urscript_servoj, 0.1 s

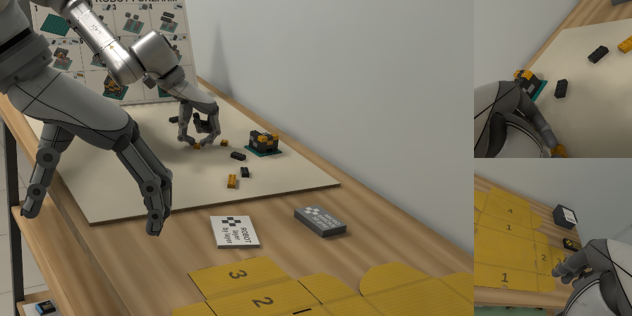R joints 61 110 -49 117 -86 61 -148, 492 -400 280, 0 0 -100, 100 0 0, 104, tips 9 -10 133, 25 112 135, 7 113 135, -11 113 131. L joints 25 89 -53 124 34 -44 68, 552 436 19, 2 0 -100, -100 0 -2, 1, tips 17 -37 122, 19 -63 124, 7 -47 79, -11 -44 70. Torso joints 671. Base. Camera 619 -997 598, 2 92 -39, 100 2 8
servoj([1.0721, 1.9177, -0.8512, 2.0489, -1.5062, 1.0559, -2.5801]) # right
rq_move(0) # right
set_thumb([0.009, -0.010, 0.133]) # right
set_index([0.025, 0.112, 0.135]) # right
set_middle([0.007, 0.113, 0.135]) # right
set_ring([-0.011, 0.113, 0.131]) # right
servoj([0.4387, 1.5528, -0.9272, 2.1581, 0.5967, -0.7662, 1.1919]) # left
rq_move(251) # left
set_thumb([0.017, -0.037, 0.122]) # left
set_index([0.019, -0.063, 0.124]) # left
set_middle([0.007, -0.047, 0.079]) # left
set_ring([-0.011, -0.044, 0.070]) # left
set_torso([0.671])
set_base([0.000, 0.000, 0.0000])

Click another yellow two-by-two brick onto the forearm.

servoj([1.0719, 1.9186, -0.8514, 2.0492, -1.5056, 1.0551, -2.5805]) # right
servoj([0.4542, 1.5815, -0.9175, 2.1743, 0.6359, -0.7566, 1.1768]) # left
rq_move(255) # left
set_thumb([0.018, -0.043, 0.120]) # left
set_index([0.020, -0.057, 0.122]) # left
set_middle([0.007, -0.047, 0.076]) # left
set_ring([-0.011, -0.044, 0.067]) # left
set_base([0.000, 0.000, -0.0001])
